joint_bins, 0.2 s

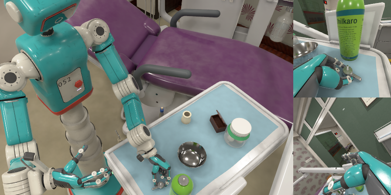R joints 42 23 10 95 90 -68 50, 415 -138 1169, 1 100 9, 100 -2 4, 63, tips 10 -8 81, 14 69 82, 3 70 83, -8 70 80, -19 69 68. L joints 38 5 -39 69 -11 -45 104, 486 9 890, 47 -58 -67, -78 -63 0, 11, tips 10 -16 83, 10 -44 83, 4 -29 49, -6 -26 43, -14 -26 39. Torso joints 402. Camera 661 -236 1650, -45 47 -76, 72 70 0

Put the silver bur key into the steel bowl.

128 128 128 128 128 128 128 255 128 128 128 128 128 128 128 128 128 128 128 128 128 128 128 131 132 129 141 138 113 119 0 128 125 128 128 130 128 128 128 127 128 128 127 128 128 127 128
